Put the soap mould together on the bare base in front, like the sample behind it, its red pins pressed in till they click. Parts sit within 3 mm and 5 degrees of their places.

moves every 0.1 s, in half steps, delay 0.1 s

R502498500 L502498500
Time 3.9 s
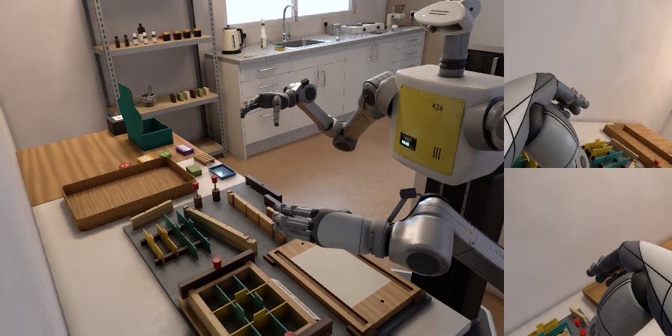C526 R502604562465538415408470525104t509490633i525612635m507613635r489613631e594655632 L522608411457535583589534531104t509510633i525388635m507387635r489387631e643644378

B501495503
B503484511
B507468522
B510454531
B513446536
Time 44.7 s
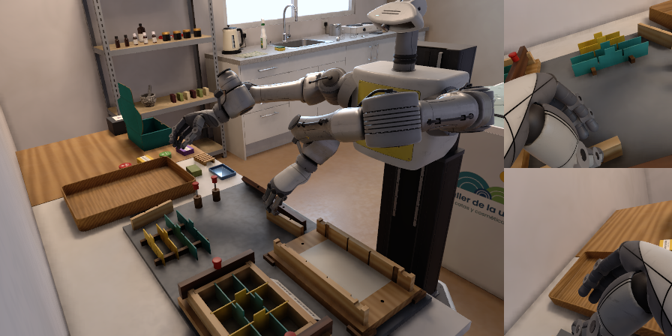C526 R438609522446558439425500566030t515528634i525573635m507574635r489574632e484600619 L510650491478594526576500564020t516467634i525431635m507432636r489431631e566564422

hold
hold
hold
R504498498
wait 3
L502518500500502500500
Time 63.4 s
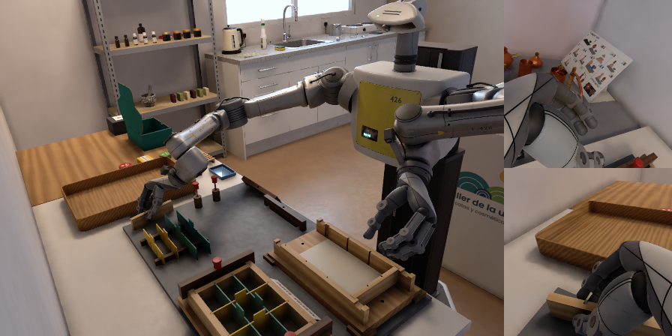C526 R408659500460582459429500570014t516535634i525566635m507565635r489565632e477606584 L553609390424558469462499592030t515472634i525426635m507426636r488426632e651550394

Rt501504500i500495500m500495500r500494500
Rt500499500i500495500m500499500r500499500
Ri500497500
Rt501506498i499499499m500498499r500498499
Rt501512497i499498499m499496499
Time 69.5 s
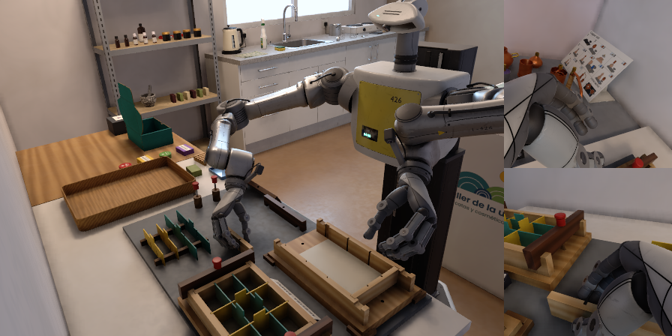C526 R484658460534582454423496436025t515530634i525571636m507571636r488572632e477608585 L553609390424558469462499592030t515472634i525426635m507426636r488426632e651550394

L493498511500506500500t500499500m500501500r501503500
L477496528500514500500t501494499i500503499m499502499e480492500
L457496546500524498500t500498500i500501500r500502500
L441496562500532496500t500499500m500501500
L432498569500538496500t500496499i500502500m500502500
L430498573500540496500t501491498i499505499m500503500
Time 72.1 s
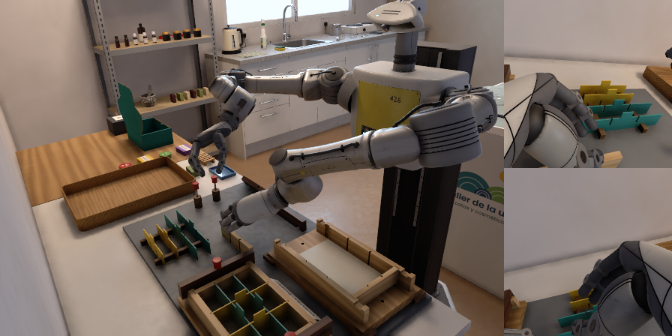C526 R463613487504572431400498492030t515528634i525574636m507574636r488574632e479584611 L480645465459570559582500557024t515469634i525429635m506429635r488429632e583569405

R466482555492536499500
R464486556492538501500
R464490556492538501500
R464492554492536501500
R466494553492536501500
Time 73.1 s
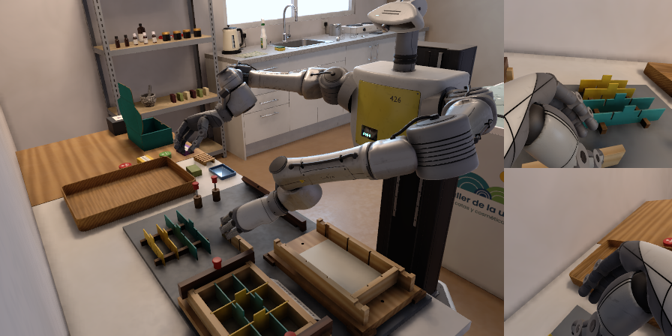C526 R442609515457560433416500554030t515528634i525574636m507574636r488574632e484582621 L480647465459570559582500557024t515469634i525429635m506429635r488429632e583571405

R478498536496526504500
R490498517
R500498502500504500500
hold
hold
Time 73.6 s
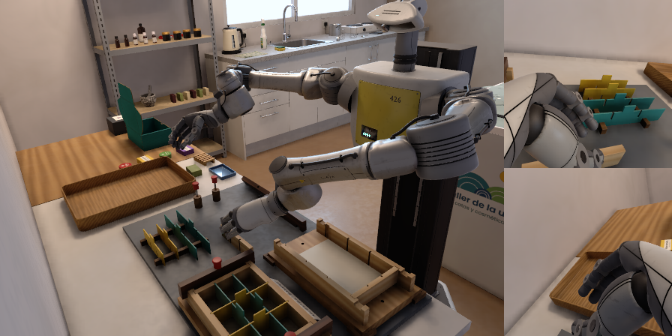C526 R437609522446557438425500566030t515528634i525574636m507574636r488574632e483583621 L480647465459570559582500557024t515469634i525429635m506429635r488429632e583571405

R502498500
L502502500
L502516498e491510505
L502532496500498500500
L504542498
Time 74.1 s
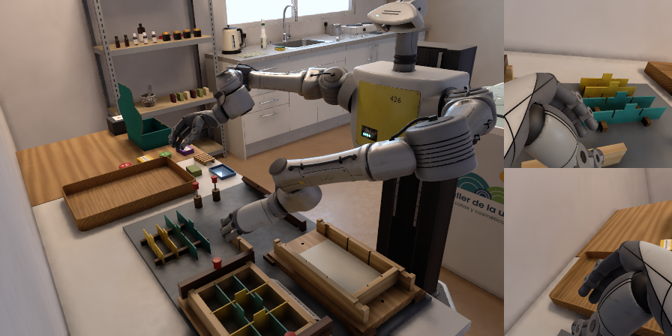C526 R437609522446557438425500566030t515528634i525574636m507574636r488574632e484583621 L480651465458570559582500558024t515469634i525429635m506429635r488429632e582573405

L504544498
L504536498
L502526498
L502512500
hold
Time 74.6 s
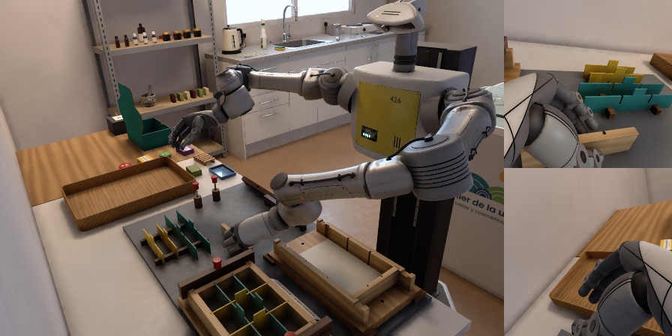C526 R437609522446557438425500566030t515528634i525574636m507574636r488574632e484583621 L480659465458570559582500558024t515469634i525429635m506429635r488429632e582581405

hold
Lm500501500r500502500
Lt501496500i500503500m500504500r500506500
hold
Li500503500m500504500r500506500
Lt500497500i500503500m500504500r500506500
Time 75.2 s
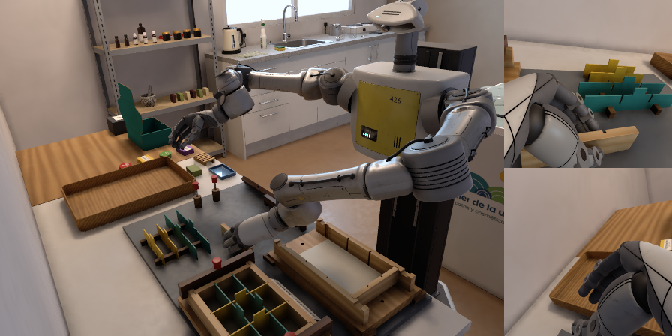C526 R437609522446557438425500566030t515528634i525574636m507574636r488574632e484583621 L480659465458570558582500558017t516466634i525432635m506433635r488435632e582581405

Li500503500m500504500r500506500
Lt500497500i500504500m500504500r500506500
Lt500497500i500504500m500504500r500501499
Lt501497500i500504500m500504500
Lt500501500i500499500m500505500
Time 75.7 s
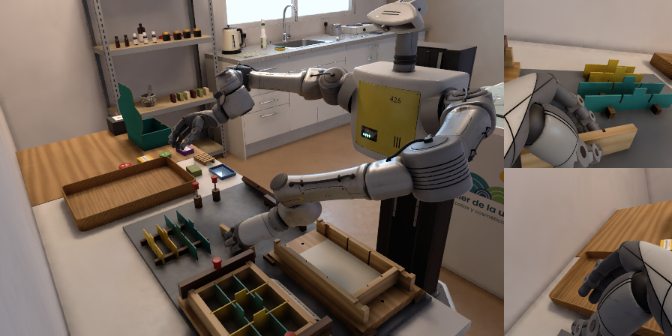C526 R437609522446557438425500566030t515528634i525574636m507574636r488574632e484583621 L480659465458570558582500558010t516464634i525437635m506439635r488440631e582581405

Lt500496499i500501500m500500499
Lt501491498i499503499m500501499
Lt501487496i499506498m500501498r500501500
Lt501489497m500503499
Lt501489497i499506498m500505498
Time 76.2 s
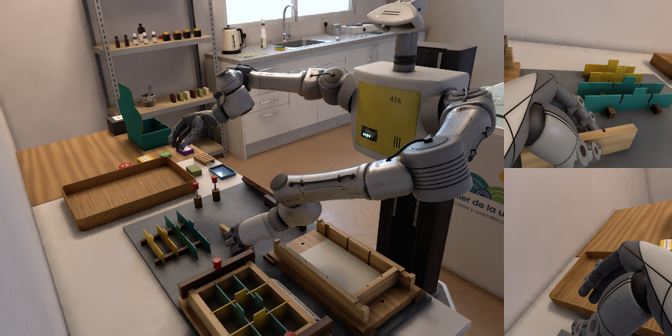C526 R437609522446557438425500566030t515528634i525574636m507574636r488574632e484583621 L480659465458570558582500558008t517462634i525437635m507438635r488440631e582581405

L504490500t501490497
L502482500t501490497
L502474500t501489497
L502472500t501489497
L504480500t501489497
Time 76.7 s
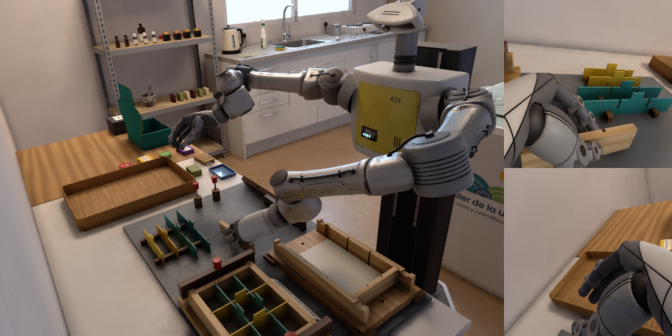C526 R437609522446557438425500566030t515528634i525574636m507574636r488574632e484583621 L480654465458570558581500558008t517462634i524437635m507439635r488440631e582578405

Lt501489496
Lt500490496
L502498498t500490497
L504494498t500490497
L508476499500494500500t500489497
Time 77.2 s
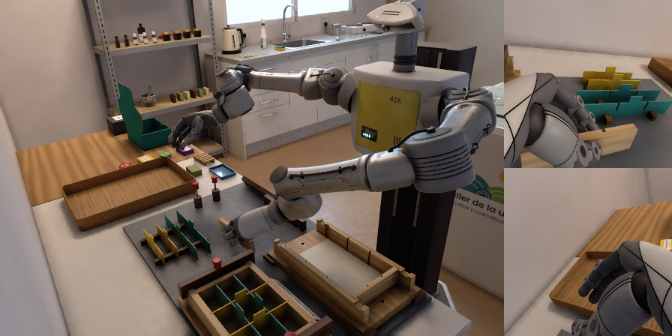C526 R437609522446557438425500566030t515528634i525574636m507574636r488574632e484583621 L480653465458570558582500558008t516462634i524437635m507439635r488440631e582576405

L516458498500488500500t500489497i500506498
L530450497498478500500t500489497r500501500e515478492
L541452494498470500500t500489496e515484492
L545460493498464502500t500489496e511490495
L547470493498462500500t500489496r500502499e502496500
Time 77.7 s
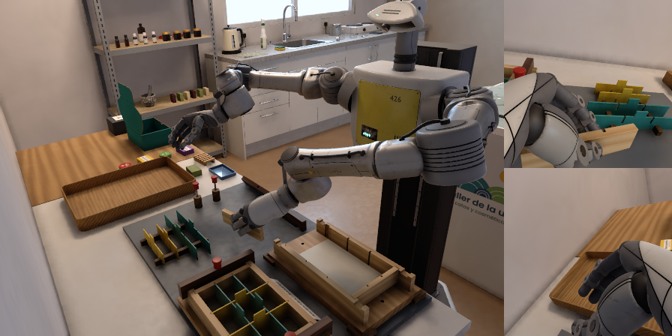C526 R437609522446557438425500566030t515528634i525574636m507574636r488574632e484583621 L487643463447570548568501574008t517462634i525437635m507439635r488440631e586572402

L547478495496462500500t500489497
L545480495496464500500t500489497
L547486495496462500500t500489497
L547488495498462500500t500489497r500501500
L545492495498462500500t500489496
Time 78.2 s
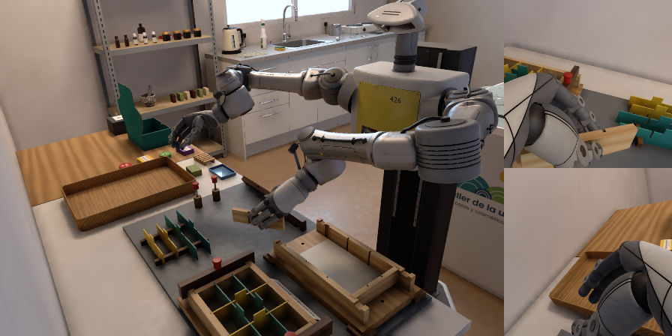C526 R437609522446557438425500566030t515528634i525574636m507574636r488574632e484583621 L498638460435571526540503592008t516462634i525437635m507439635r488440631e584572404

L545496495496462500500t500489496
L543498495496462500500t500489496
L545498495496462498500t500489497r500502499e458498534
L543500495498462498500t500489497e458484536
L543500495498462498500t500489497e458478540
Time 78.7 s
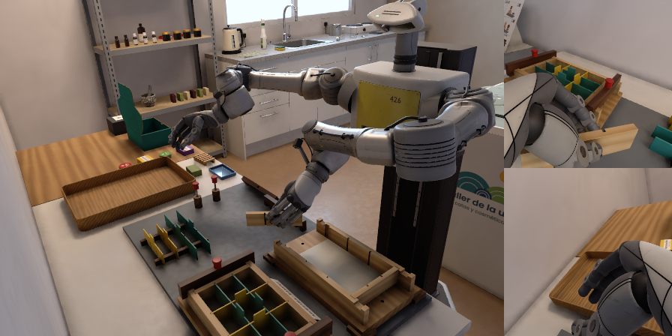C526 R437609522446557438425500566030t515528634i525574636m507574636r488574632e483583621 L509638458431572502508505600008t516462634i525437635m507439635r488441631e575572411

L543500495496462498500t500489497e457482544
L543498495496462498500t500489497e459484546
L543498495496460498500t500489497e464486538
L543500493498460498500t500489496e468490539
L543500493498462498500t500489496e472480537
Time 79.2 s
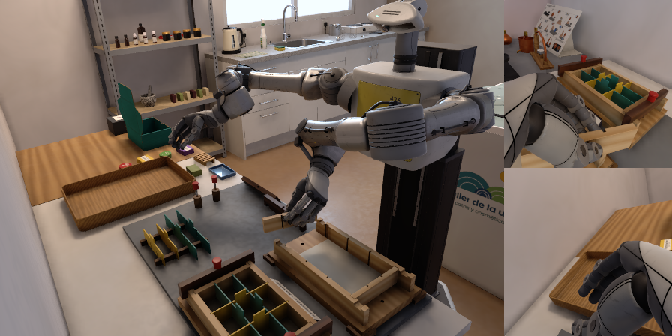C526 R437609522446557438425500566030t515528634i525574636m507574636r488574632e483583621 L519638455435573478475507597008t516462634i525437635m507439635r488441631e566568421

L541500492498462496500t500489496e471470545
L539498494498464496500t500489497e475468542
L535500496498468498500t500489497e480476534
L523512496498478498500t500489497e483484530
L512524497t500489497e483488528
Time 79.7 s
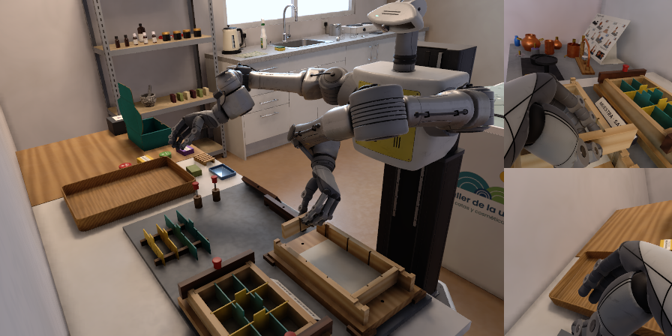C526 R437609522446557438425500566030t515528634i525574636m507574636r488574632e483583621 L528639453445573460450509586008t516462634i525437635m507439635r488441631e560561430

L504518498t500489497e490494517
Lt500489497e498498504
Lt500489496
Lt500489496
Lt500489496
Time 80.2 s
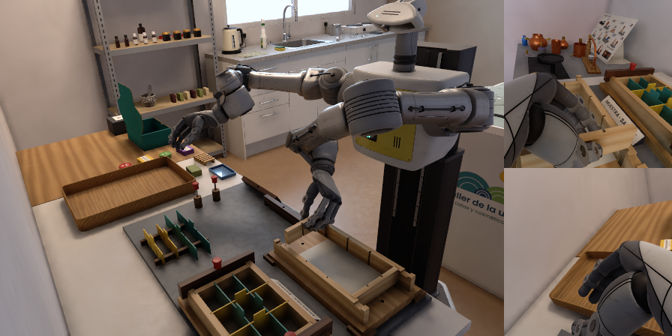C526 R437609522446557438425500566030t515528634i525574636m507574636r488574632e483583621 L528641453446574459449510586008t516462634i525437635m507439635r488441631e559560432

Lt500489497
L502500500t500489497
L504504498502500502500t500489497e497492508
L504506498502500504500t500489497e497486510
Lt500489497e497484512
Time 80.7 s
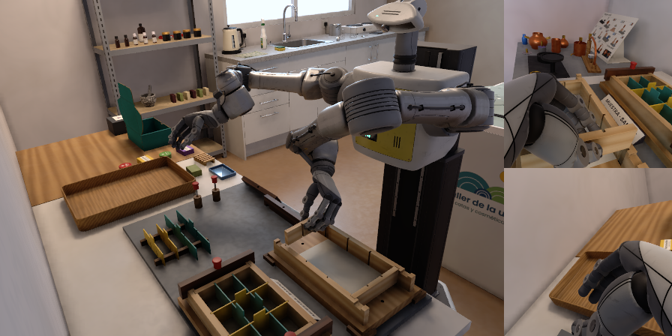C526 R437609522446557438425500566030t515528634i525574636m507574636r488574632e483583621 L528642453445573460449509586008t516462634i525437635m507439635r488441631e558559433

L504504500502500502500t500489497e497488510
L504504498502500500500t500489496e497486512
L504506498502500498500t500489496e497486512
L502504500t500489496e497486512
L500502500t500489497e497488512
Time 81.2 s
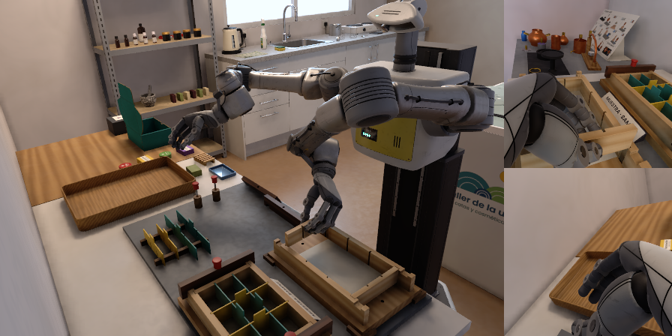C526 R437609522446557438425500566030t515528634i525574636m507574636r488574632e483583621 L529644453445574461449508586008t516462634i525437635m507439635r488441631e557555436

L500502498t500489497e497486514
L502502498498500502500t500489497e494488517
L502502500498500504500t500489497e492490521
L504504500497500506500t500489497e489494525
L504508500497500506500t500489497e489496523
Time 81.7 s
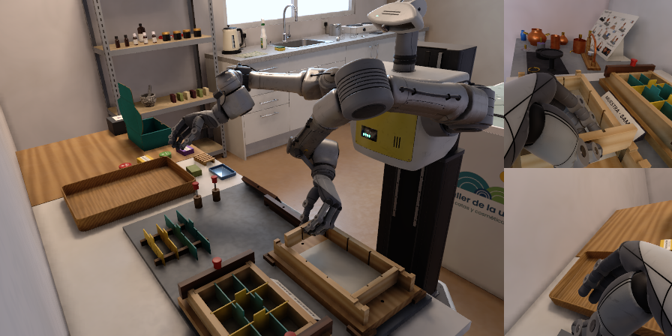C526 R437609522446557438425500566030t515528634i525574636m507574636r488574632e483583621 L528644453443572460449508586008t516462634i525437635m507439635r488441631e556552441

L506508501498500504500t500489496e490500521
L504502500t500489496
Lt500489496
Lt500489497
Lt500489497
Lt500489497m499504498
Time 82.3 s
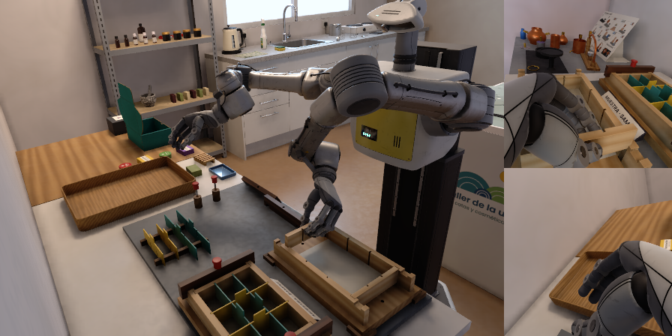C526 R437609522446557438425500566030t515528634i525574636m507574636r488574632e483583621 L529646453442570459449508586008t516462634i525437635m507439635r488441631e554552444

Lt500489497i499505499
L502498498t500489497
Lt500489497
Lt500489497
Lt500489497
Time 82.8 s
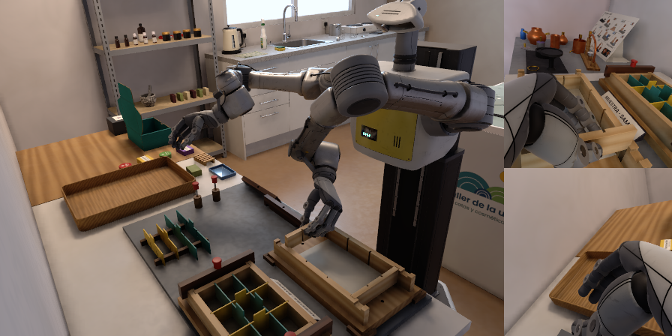C526 R437609522446557438425500566030t515528634i525574636m507574636r488574632e483583621 L528646452442570459449508586008t516462634i525437636m506439635r488441631e555552444

Lt500489497
L504502500t500489497
L504510500496500502500t500489497e490510515
L504520500494500503500t500489497i499506498e483514528
L502528502t500489497e480512534
L502530500t500489497e485516525
L502526500t500489496
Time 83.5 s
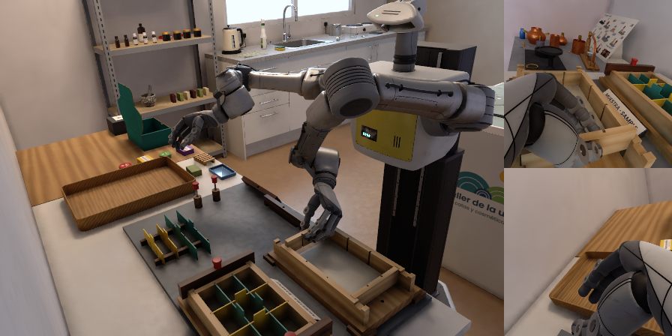C526 R437609522446557438425500566030t515528634i525574636m507574636r488574632e483583621 L528652453441568457449510585008t516462635i525437636m506439635r488441631e551555450

L502518498t500489496
L502508498t500489496r501501500
Lt500489497m500503499
Lt500489497
Lt500489497
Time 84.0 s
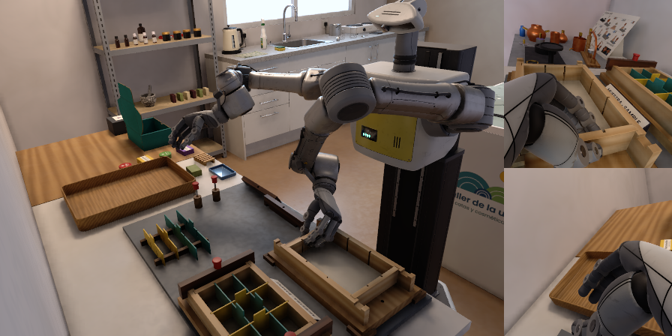C526 R437609522446557438425500566030t515528634i525574636m507574636r488574632e483583621 L528654453441568457449510585008t516463634i525437636m506439635r489441631e550557450

Lt500492498i499504499m500503499
Lt500497499i500501499m500501499r500501500
Lt500501500i500499500m500499500r500499500
hold
Lt500501500i500499500m500499500r500498500
Li500499500m500499500
L504500500t500503500i500497500m500497500r500497500
Lt499506500i500494500m500492500r500492500
Li500494500m500492500r500490500
hold
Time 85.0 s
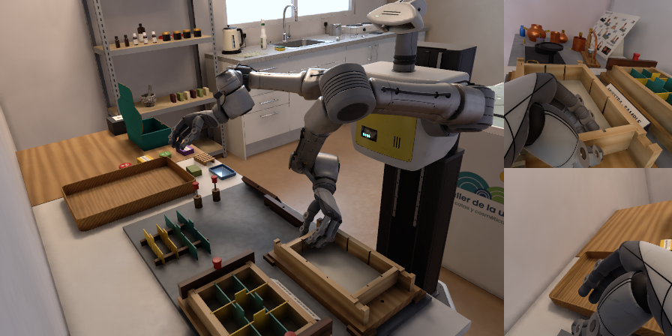C526 R437609522446557438425500566030t515528634i525574636m507574636r488574632e483583621 L529654453441568457449510585020t515468634i525432635m506432635r489434631e550557450

Lt500501500
hold
L502494500
L502478498
L502456498
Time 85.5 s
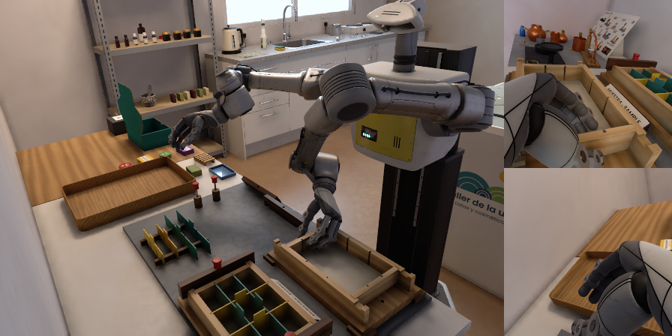C526 R437609522446557438425500566030t515528634i525574636m507574636r488574632e483583621 L529652453441568457449510585025t515470634i525429636m506429635r489428631e551556450

L502436498
L502428498
L502448498
hold
hold
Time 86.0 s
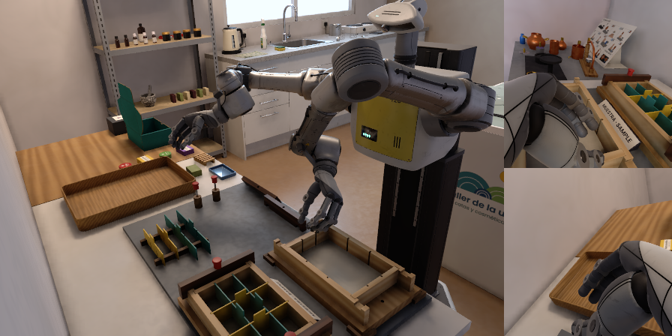C526 R437609522446557438425500566030t515528634i525574636m507574636r488574632e483583621 L529640452441568457449509585025t515470634i525429636m506429635r489428631e556545448

hold
hold
hold
Lt499504501i500494502m500498501r499501499
Lt497516502i501481503m501487502r499513492
Lt495529501i501468501m501473502r499524474
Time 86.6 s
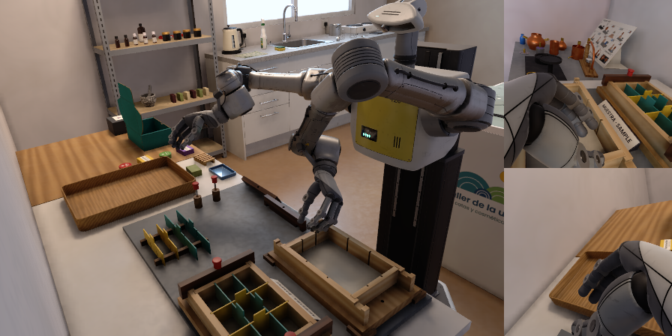C526 R437609522446557438425500566030t515528634i525574636m507574636r488574632e483583621 L528640452441568457449510585038t514476636i525420638m506425636r488433629e556545448

Lt495533498i500468498m500466500r501526454
Lt497523496i500479496m500473498r500512456
hold
Lr501500490
Lt500502500r501500494
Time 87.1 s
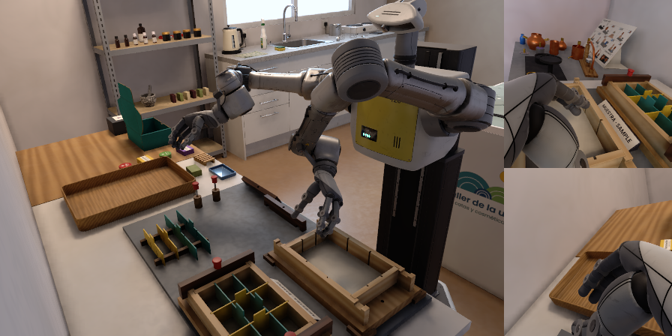C526 R437609522446557438425500566030t515528634i525574636m507574636r488574632e483583621 L528640452441568457449510585104t509509633i526388635m507388636r489456576e555545448

L500498500t501496501i500502501m500501500
L490494501502506498500t501492501i500505501m500505500r500500497
L475490503502514496500t502489501i500508501m500508500
L461490506505520494500t502489500i500509500m500510500
L451492509507524491500t502490500i500510499m500510500
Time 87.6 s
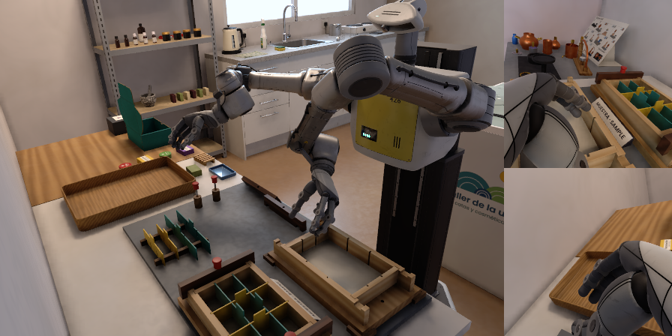C526 R437609522446557438425500566030t515528634i525574636m507574636r488574632e483583621 L523639453440571463456509589085t511498634i526397636m507396635r489457571e557542448

L445496510507528489500t502490500i500509499m500511500
L445496510505528490500t502490500i500509500m500511500
L445496510505528490500t502490500i500509500m500511500
L445496510505528490500t502490500i500510500m500510500
L445496510505528490500t501491500i500511500m500510500
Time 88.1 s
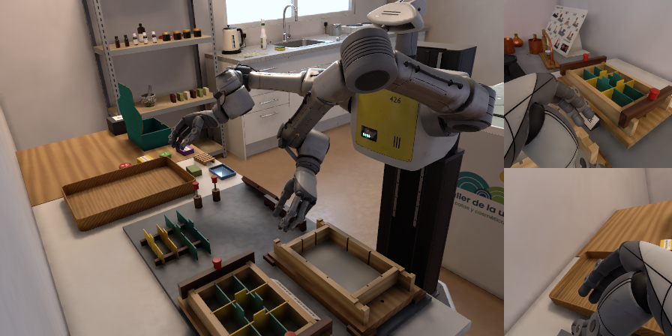C526 R437609522446557438425500566030t515528634i525574636m507574636r488574632e483583621 L508639457441578481479508598053t513482634i525413635m507414636r489457571e560539445

L445496510503528490500t501491500i500511500m500511500
L445496510503528488500t501491500i500511500m500511500
L445496510503530488500t501491500i500511500m500511500e505496494
L445496510503530488500t502491500i500511500m500511500
L444496512501528490500t501495500i500505500m500506500
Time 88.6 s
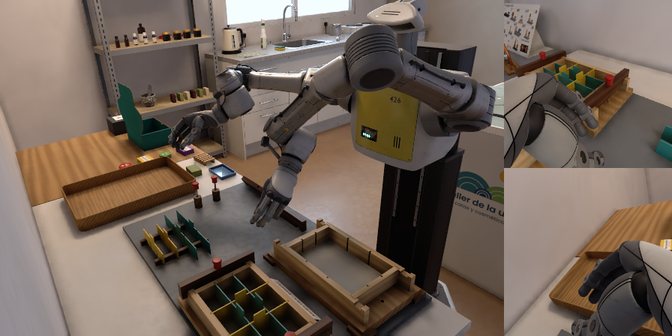C526 R437609522446557438425500566030t515528634i525574636m507574636r488574632e483583621 L494639460447585497505506600022t515469634i526430636m507431636r489457571e561538444

L442498512501528490500i500505500m500504500
L442498512501528490500t500501500i500501500
L443496510499528488500t500496499i500503499m500503499r500500499
L445496510499528488500t500499500i500501500m500501500r500500501
L442498512499528490500
